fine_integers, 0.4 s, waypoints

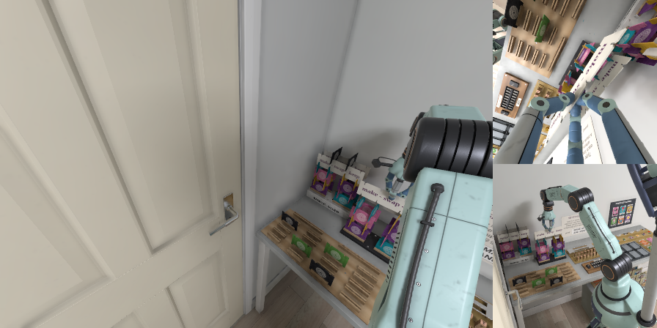R 211 -545 275, 1 0 -100, 15 -99 0, 0, tips 0 -8 146, 4 4 145, -5 4 145. Base. Camera 47 162 744, 70 -45 -55, -54 -84 0
21121,-54488,27484,31289,2298,155,0,0,-784,14561,434,399,14534,-525,404,14461,0,0,0

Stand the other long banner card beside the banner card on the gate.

20552,-54810,21996,31537,2329,496,2870,0,1678,12853,-2309,-1324,11872,2114,-1215,12006,4,1,0
